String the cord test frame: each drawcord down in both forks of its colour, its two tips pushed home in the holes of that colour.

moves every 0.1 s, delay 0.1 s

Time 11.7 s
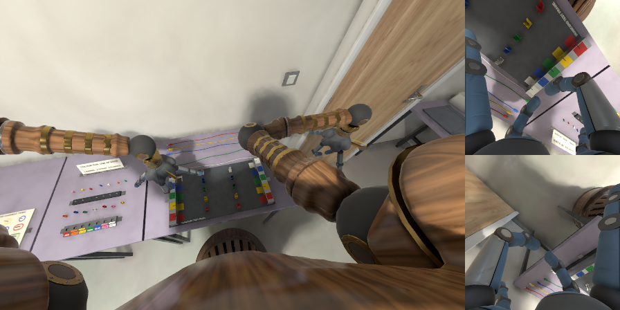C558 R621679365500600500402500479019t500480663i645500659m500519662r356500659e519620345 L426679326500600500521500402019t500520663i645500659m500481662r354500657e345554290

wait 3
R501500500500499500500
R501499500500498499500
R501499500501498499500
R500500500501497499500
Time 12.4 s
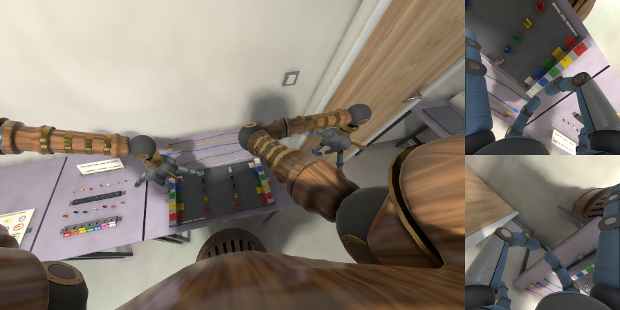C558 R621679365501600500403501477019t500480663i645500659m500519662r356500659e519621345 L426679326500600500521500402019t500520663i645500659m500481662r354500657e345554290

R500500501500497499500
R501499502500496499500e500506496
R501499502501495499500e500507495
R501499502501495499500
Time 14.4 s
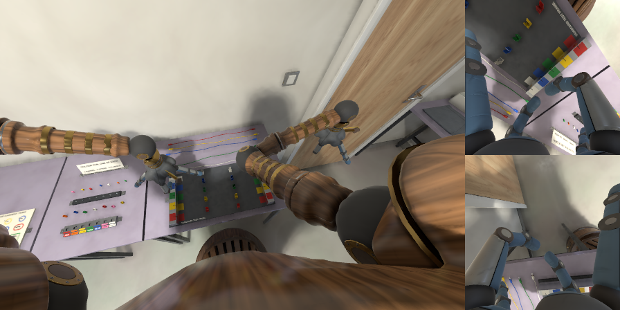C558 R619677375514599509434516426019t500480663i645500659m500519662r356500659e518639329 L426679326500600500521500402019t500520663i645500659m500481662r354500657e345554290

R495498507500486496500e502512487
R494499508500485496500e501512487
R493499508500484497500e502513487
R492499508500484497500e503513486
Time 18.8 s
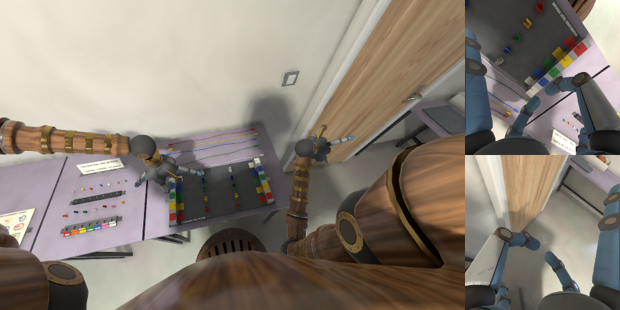C558 R622682378567560544533529410019t500480663i645500659m500519662r356500659e559675250 L426679326500600500521500402019t500520663i645500659m500481662r354500657e345554291

R455487535500478478500e492499493
R448486534500477478500e492499493
R440486532501476478500e491499492
R432486529501475477500e490499491
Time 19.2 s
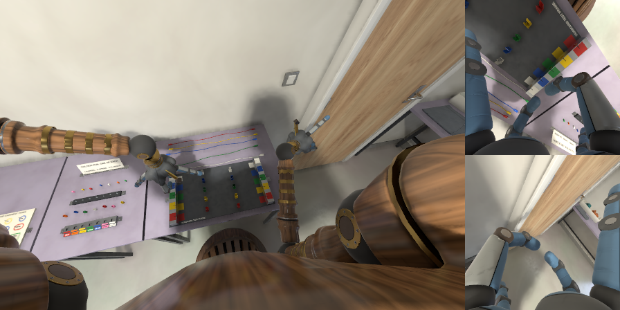C558 R599675396564536568571508430019t500480663i645500659m500519662r356500659e555674246 L426679326500600500521500402019t500520663i645500659m500481662r354500657e345554291

R424485526502475477500e490499492
R417485522505474479500e491499493
R417486518507474482500e492499493
R426488514510476489500e494499495
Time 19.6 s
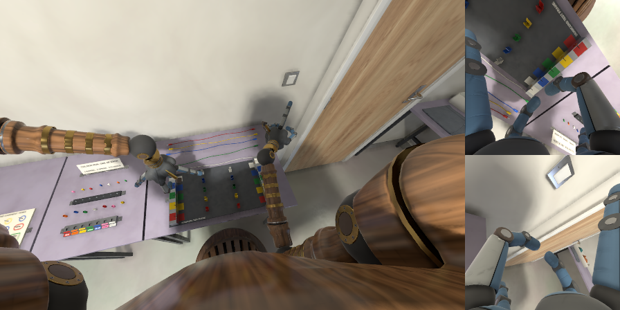C558 R564668408542514590590484460019t500480663i645500659m500519662r356500659e551674242 L426679326500600500521500402019t500520663i645500659m500481662r354500657e345554291

R442491512512479498500
R461494510512481508500
R480497509511483516500
R495498508509486520500e508501504
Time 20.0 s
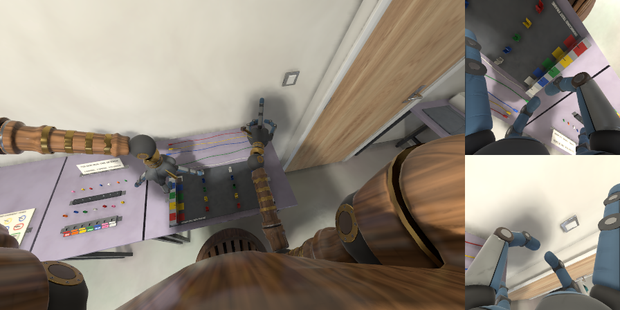C558 R541664413517499598598486483019t500480663i645500659m500519662r356500659e551674242 L426679326500600500521500402019t500520663i645500659m500481662r354500657e345554291

R505499508507488522500e511501506
R509498507505488523500e509501506
R512498505504489523500e508501506
R513498504504490523500e508501506
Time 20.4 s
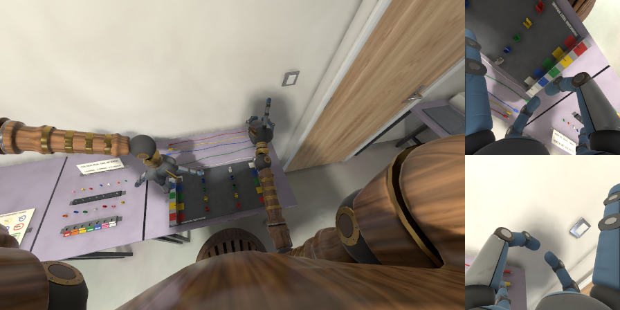C558 R540663417498490600597524504019t500480663i645500659m500519662r356500659e554674243 L426679326500600500521500402019t500520663i645500659m500481662r354500657e345554291

R513498503503490523500e507501506
R513497502502489523500e507500506
R513496501501489523500e507500507
R512496501500488523500
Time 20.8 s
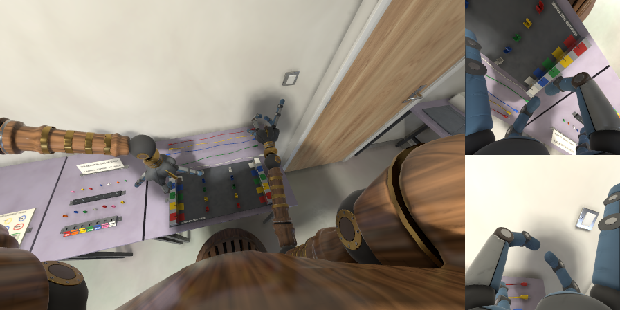C558 R544662418488485598583552518019t500480663i645500659m500519662r356500659e557674245 L426679326500600500521500402019t500520663i645500659m500481662r354500657e345554291

R511493500500488522500
R510491499500487522500
R508490498500486521500
R504487497500485519500
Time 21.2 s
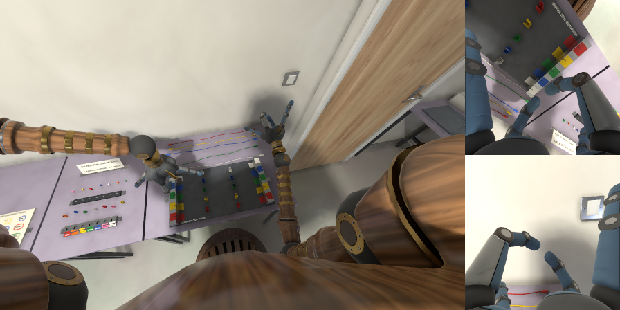C558 R548659418475478594552579532019t500480663i645500659m500519662r356500659e559675248 L426679326500600500521500402019t500520663i645500659m500481662r354500657e345554291

R499483497500483518500
R495480497499481515500e497501520
R493480497499482510500e495501522
R493481497500484506500e498501522
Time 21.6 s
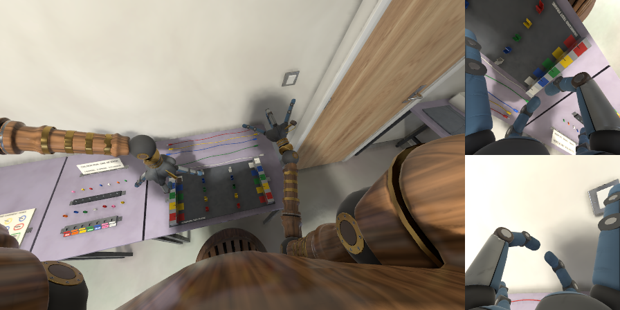C558 R546652417459471587524588540019t500480663i645500659m500519662r356500659e559675253 L426679326500600500521500402019t500520663i645500659m500481662r354500657e345554291

R492484497499485504500e500500521
R494486496499486502500e501499520
R496489495498487500500e503499520
R498492495497487499500
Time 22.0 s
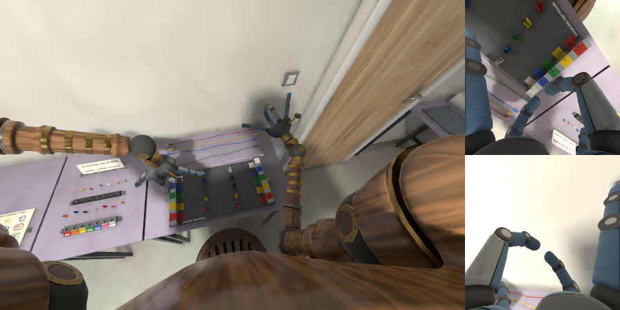C558 R542645415443469576508590542019t500480663i645500659m500519662r356500659e559675260 L426679326500600500521500402019t500520663i645500659m500481662r354500657e345554291

R499494494496488499500
R500496493495488498500
R503498492494488497500
R504501491493488497500
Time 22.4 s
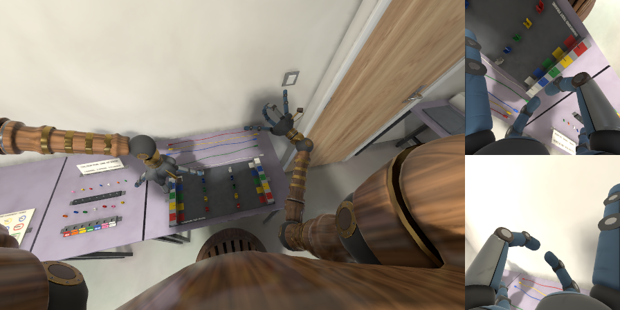C558 R541643413429475566502593537019t500480663i645500659m500519662r356500659e561675267 L426679326500600500521500402019t500520663i645500659m500481662r354500657e345554290

R504502490492489496500e513498516
R505503489491489495500e516497515
R504503486490487492500e519496518
R501503483489484490500e522495521
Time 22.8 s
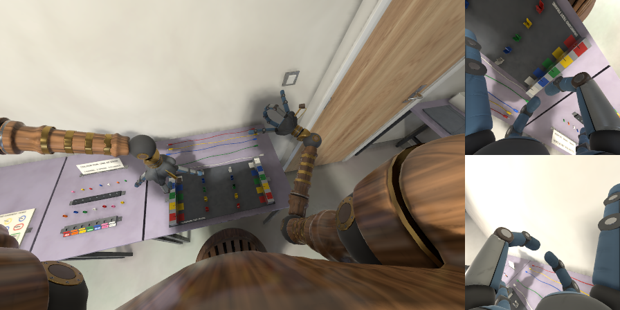C558 R541644408417487555502596526019t500480663i645500659m500519662r356500659e566673274 L426679326500600500521500402019t500520663i645500659m500481662r354500657e345554290

R494501483491484489500e522494520
R482497483494484487500e522493520
R474495481497483486500e522492520
R469493479500483486500e521492520
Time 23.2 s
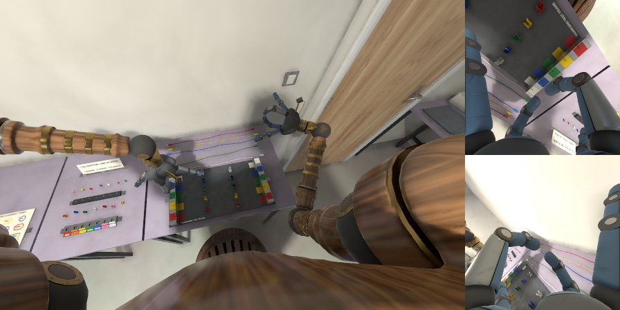C558 R536645400406508534515598516019t500480663i645500659m500519662r356500659e574671282 L426679326500600500521500402019t500520663i645500659m500481662r354500657e344554290

R466494478502483486500e520492519
R466496476503483486500e519491518
R469499474503483486500e518491517
R472502471503483487500e518491516
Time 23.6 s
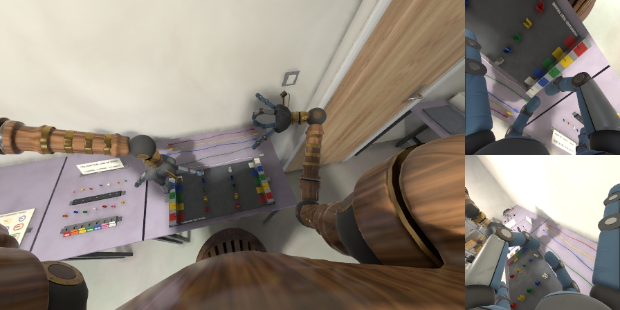C558 R524644391404526514529593523019t500480663i645500659m500519662r356500659e580669287 L426679326500600500521500402019t500520663i645500659m500481662r354500657e345554290

R475505470503483487500e519490515
R479508469502484486500e519490515
R484511468502484486500e519490514
R487513467501484487500e518490512
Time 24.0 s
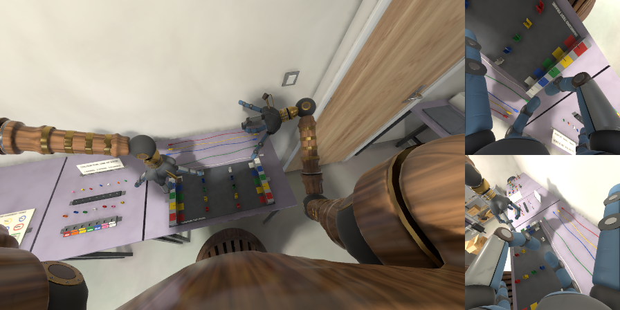C558 R513648377411546492540585535019t500480663i645500659m500519662r356500659e588665292 L426679326500600500521500402019t500520663i645500659m500481662r354500657e345554290

R491514466501485487500e518489511
R496516466501485486500e519489511
R500517466501485486500e520488511
R503517467501486487500e520487511
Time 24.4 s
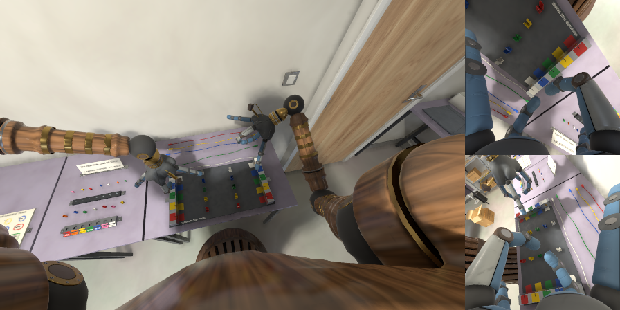C558 R509656360429565473548573548019t500480663i645500659m500519662r356500659e597660296 L426679326500600500521500402019t500520663i645500659m500481662r354500657e345554290

R507516470501486487500e522485512
R511515475503486487500e523483514
R513512481504487489500e524481514
R513509487504489492500e523481514
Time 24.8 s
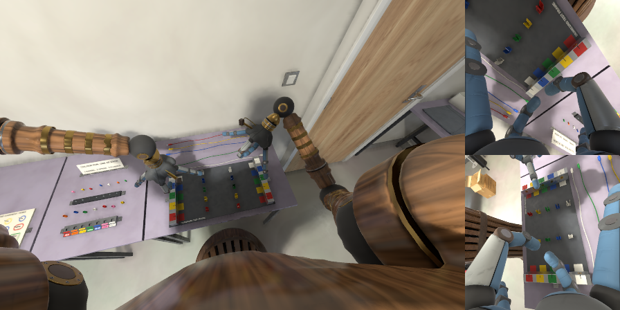C558 R513663349447577464551563559019t500480663i645500659m500519662r356500659e604656299 L426679326500600500521500402019t500520663i645500659m500481662r354500657e345554290

R513506493505490494500e522480514
R513504498506491495500e520480514
R512502501506492496500e519480514
R511500503506493497500e518479514
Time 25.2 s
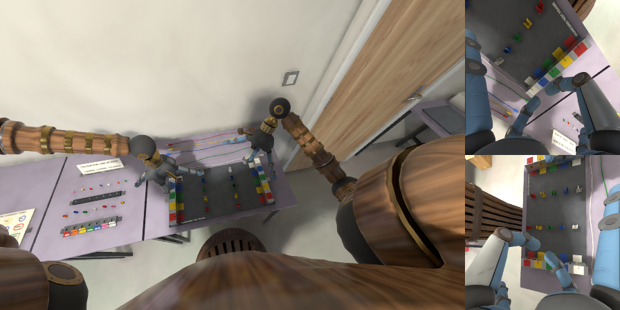C558 R519667346462585463546552572019t500480663i645500659m500519662r356500659e614648304 L426679326500600500521500402019t500520663i645500659m500481662r354500657e345554290

R511499505506493498500e517479513
R510499506507493498500e516479512
R510499506507493498500e515479512
R509498507506493499500e514479511
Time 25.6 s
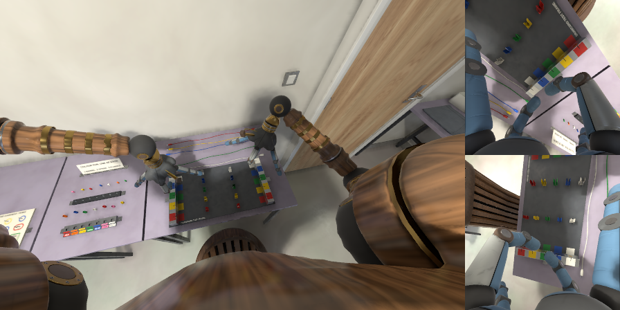C558 R524668349470590469539542582019t500480663i645500659m500519662r356500659e624636310 L426679326500600500521500402019t500520663i645500659m500481662r354500657e344554290

R509498507506493499500e513479511
R509497507506494498500e512479511
R510497506505494498500e512479510
R509497506505494499500e511479509
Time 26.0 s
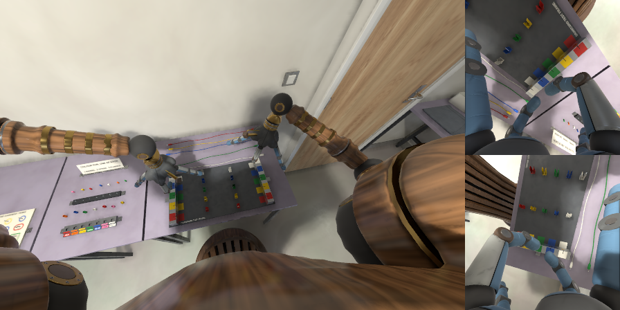C558 R528667353475593474531533589019t500480663i645500659m500519662r356500659e629627314 L426679326500600500521500402019t500520663i645500659m500481662r354500657e344554290

R509497506505494499500e511479509
R509497506505494498500e510479509
R508497505505494498500e508480509
R508497505505494499500e507480508
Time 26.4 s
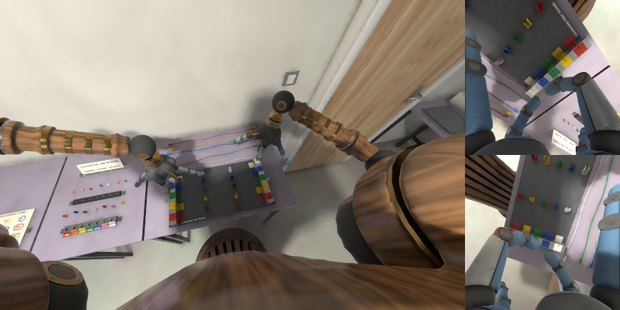C558 R533666356480596479523526594019t500480663i645500659m500519662r356500659e634618317 L426679326500600500521500402019t500520663i645500659m500481662r354500657e344554290

R508497505505494499500e508480507
R508497505504494498500e507480508
R508497504504494498500e505481508
R508496505504494498500e505481507
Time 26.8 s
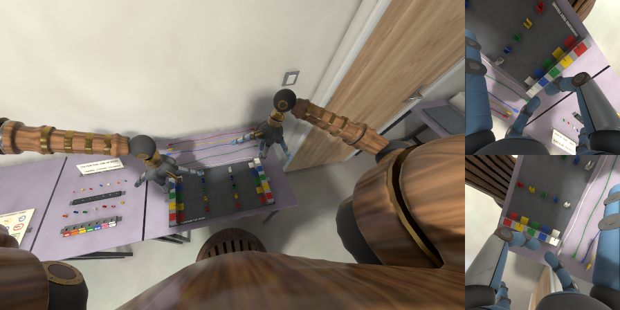C558 R536665358483597483515520597019t500480663i645500659m500519662r356500659e637611319 L426679326500600500521500402019t500520663i645500659m500481662r354500657e344554290

R508496504503495498500e505482506
R507497504503495499500e504482506
R507497504503495499500e504484505
R507497503503495498500e505483505
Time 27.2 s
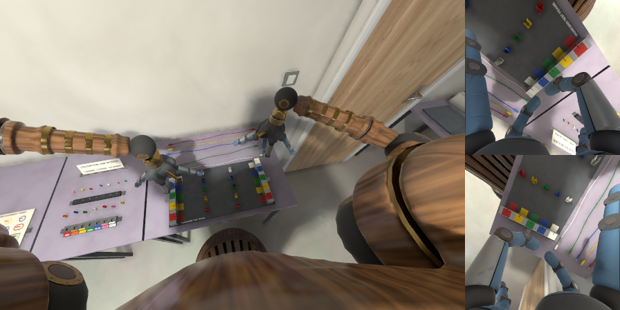C558 R540664361488598487506514599019t500480663i645500659m500519662r356500659e641601321 L426679326500600500521500402019t500520663i645500659m500481662r354500657e344554290

R507497503503495498500e503483506
R507497503503495498500e503484505
R506497503503495499500e502485504
R506496503503496499500e502485504
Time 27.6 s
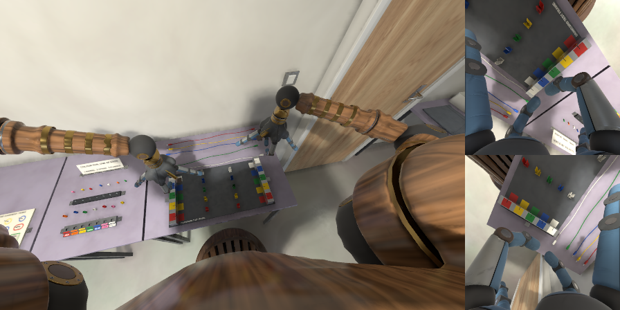C558 R543663363491599491499509600019t500480663i645500659m500519662r356500659e643594323 L426679326500600500521500402019t500520663i645500659m500481662r354500657e344554290

R506496502502496498500e501486505
R506497502502496498500e500487505
R505497502502496499500e501486504
R505497502502496499500e500488504
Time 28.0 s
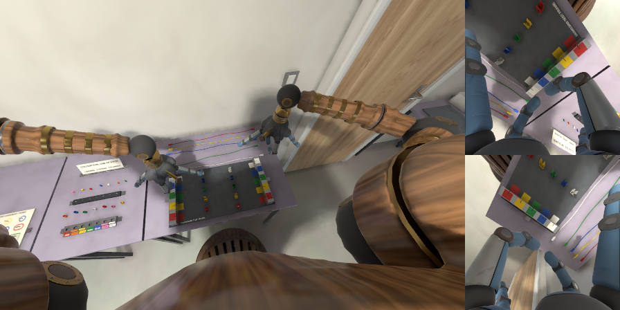C558 R546662365494600494493506600019t500480663i645500659m500519662r356500659e644588324 L426679326500600500521500402019t500520663i645500659m500481662r354500657e344554290

R505497502502497498500e500489504
R505497502502497499500e500489503
R504498501502497499500e500489503
R504498501501497499500e499490504
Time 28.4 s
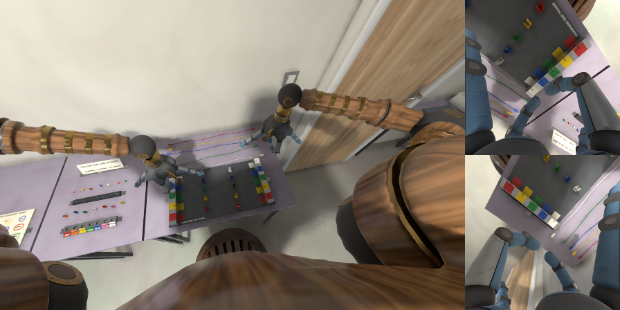C558 R548661366496600496488504599019t500480663i645500659m500519662r356500659e644584324 L426679326500600500521500402019t500520663i645500659m500481662r354500657e344554290

R504497501501497499500e498492504
R504497501501498499500e499492503
R503497501501498499500e499493503
R503498500501498499500e499493503
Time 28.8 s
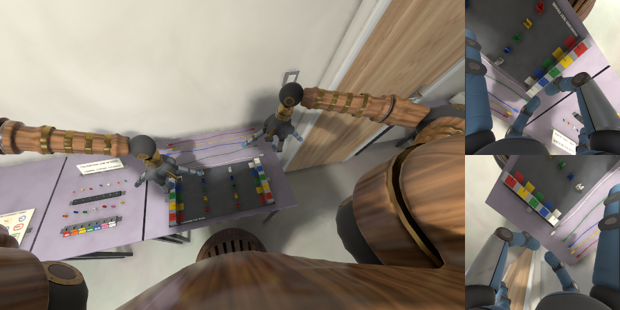C558 R549660367498600497484502599019t500480663i645500659m500519662r356500659e645579325 L426679326500600500521500402019t500520663i645500659m500481662r354500657e344554290

R503498500501498499500e499493503
R503498500501498499500e500493502
R502498500
R501498500501499499500
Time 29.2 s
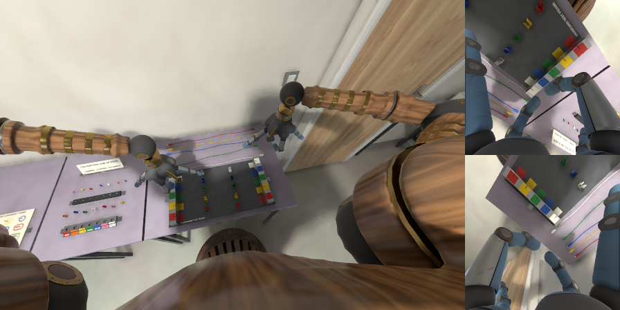C558 R551660368499600499481501598019t500480663i645500659m500519662r356500659e645576325 L426679326500600500521500402019t500520663i645500659m500481662r354500657e344554290

R501498500
R501499500501499500500
R501499500e499495502
R501499499500499500500e498496503
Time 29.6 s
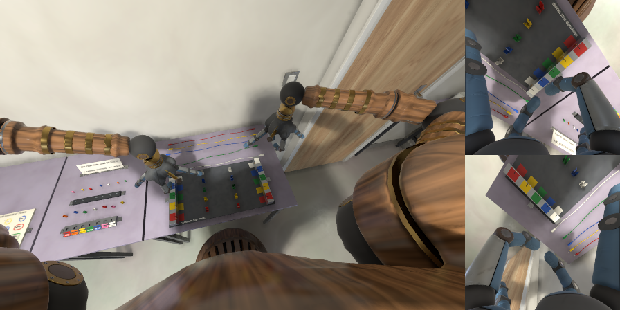C558 R552660369500600500480500598019t500480663i645500659m500519662r356500659e646576325 L426679326500600500521500402019t500520663i645500659m500481662r354500657e344554290

hold
hold
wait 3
R499498498
hold
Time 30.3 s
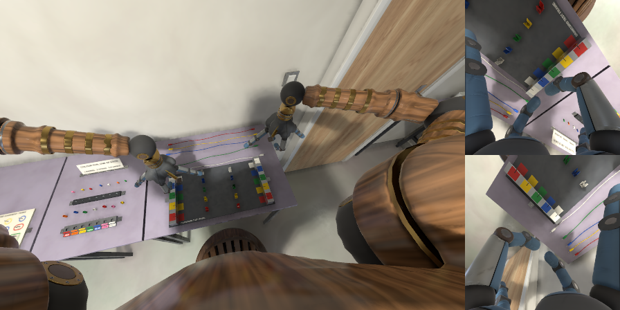C558 R552660369500600500479500598019t500480663i645500659m500519662r356500659e646574325 L426679326500600500521500402019t500520663i645500659m500481662r354500657e344554290

hold
hold
R494504494
R488509489
R482515483
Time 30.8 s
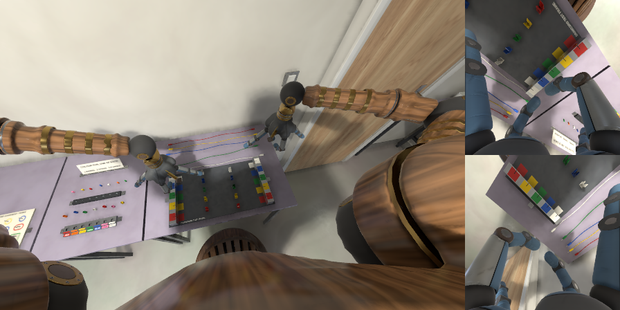C558 R551660368500600500479500598019t500480663i645500659m500519662r356500659e645575326 L426679326500600500521500402019t500520663i645500659m500481662r354500657e344554290

R477520477
R474524474e484519514 L499500498
R473525473
R474523475501500500500
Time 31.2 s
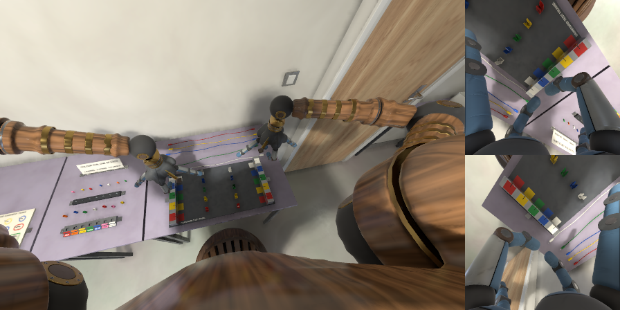C558 R541669359500600500479500598019t500480663i645500659m500519662r356500659e640582330 L426679326500600500521500402019t500520663i645500659m500481662r354500657e344554290

R476521477 L500500499
R482515483 L500500499
R489510488
R495505493
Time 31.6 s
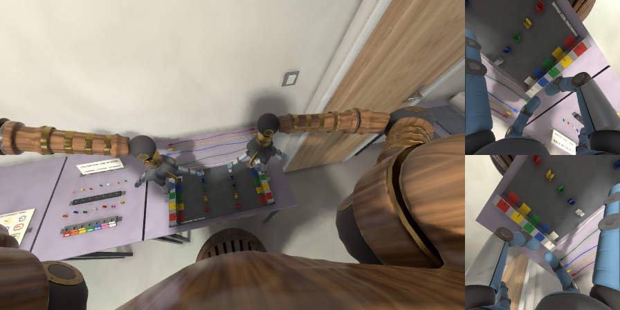C558 R532678350500600501479500598019t500480663i645500659m500519662r356500659e633591335 L426679326500600500521500402019t500520663i645500659m500481662r354500657e344554290

hold
hold
hold
hold
hold
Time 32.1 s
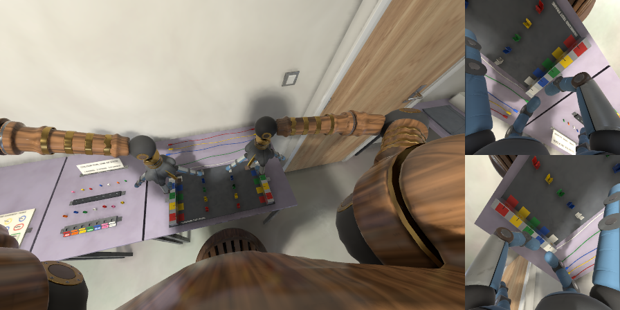C558 R530679349500600500479500598019t500480663i645500659m500519662r356500659e632593335 L426679326500600500521500402019t500520663i645500659m500481662r354500657e344554290

hold
hold
hold
L499500498
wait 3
R502504508 L495504505
